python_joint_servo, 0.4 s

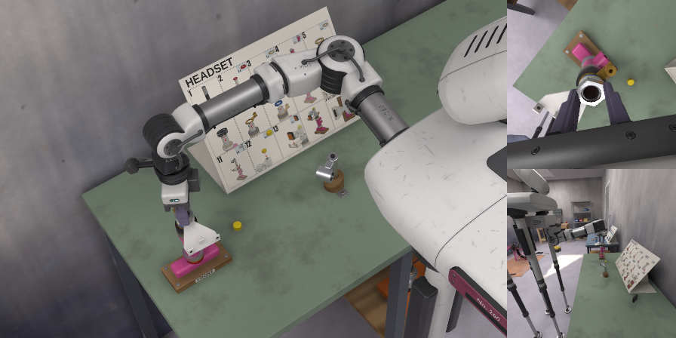R joints 12 103 -91 99 -77 87 28, 644 320 198, 0 0 -100, 85 -53 0, 33. Torso joints 667. Base. Camera -290 649 1398, 59 -32 -75, -56 -83 -9
arm.servo_j([0.206, 1.802, -1.582, 1.725, -1.340, 1.525, 0.497])
arm.gripper.move(0.033)
torso.move(0.667)
base.move(0.000, 0.000, 0.000)

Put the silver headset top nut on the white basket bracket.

arm.servo_j([0.204, 1.870, -1.644, 1.729, -1.283, 1.453, 1.396])
arm.gripper.move(0.000)
